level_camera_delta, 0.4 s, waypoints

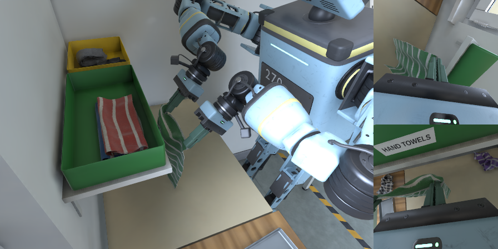R -50 440 601, -62 74 -25, -36 1 93, 2. L 14 443 441, -69 68 -27, -56 -72 -41, 2. Base. Camera 1553, 1 65 76, 100 -1 0

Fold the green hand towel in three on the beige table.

R500502500502498499498 L500501500500500500498 B500499500
